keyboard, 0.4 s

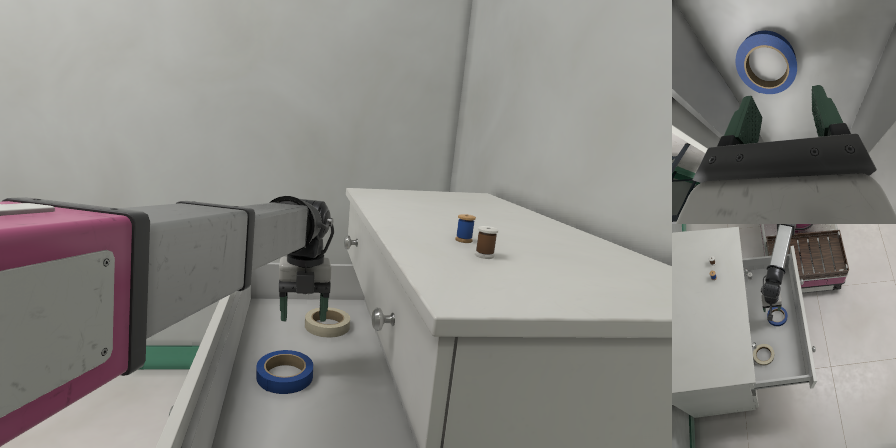R -44 362 746, 0 100 0, 100 0 9, 63. Camera 501, 1 24 97, 100 -5 0

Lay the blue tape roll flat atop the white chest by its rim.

> d12 f53 w1 x3
